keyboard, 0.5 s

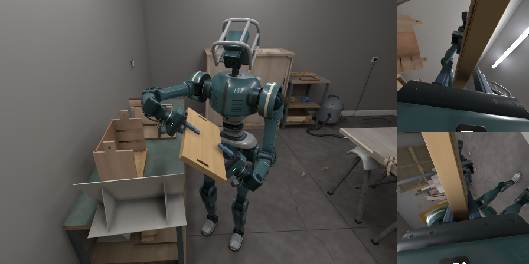R -14 452 785, 81 58 -2, -58 81 2, 22. L 76 516 761, -76 -57 31, 59 -81 -3, 48. Base. Camera 840, 0 49 87, 100 0 0

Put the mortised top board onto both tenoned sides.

R> x22 L> a12 r8 w5 x40
